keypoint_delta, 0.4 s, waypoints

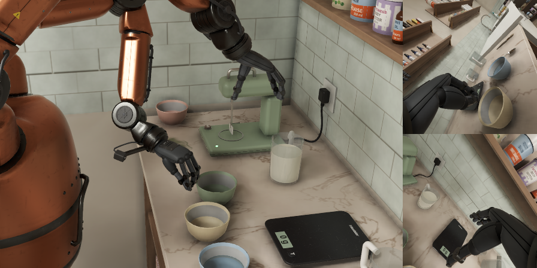R 128 481 1132, 0 100 0, 98 0 21, 81, tips 13 -10 103, 18 89 104, 3 90 105, -11 90 102. L -23 693 1088, 39 89 -21, -71 44 55, 0, tips 14 -38 104, 18 -47 106, 4 -40 105, -10 -42 102. Camera 1698, 1 46 89, 100 -1 0

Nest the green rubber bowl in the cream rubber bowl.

R500500500 L503501515496501499497501499t499506501i499497500m500493501r500492501
